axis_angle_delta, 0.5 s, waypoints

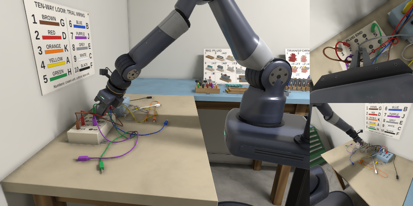R 627 205 78, 58 0 -81, -3 -100 -2, 11. Base. Camera 193 771 349, 33 -89 -32, -94 -35 -1

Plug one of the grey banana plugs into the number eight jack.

position: -0.2 -0.1 -1.7; rotation: -0.04 1.00 0.06 1.0; gripper: 0.0
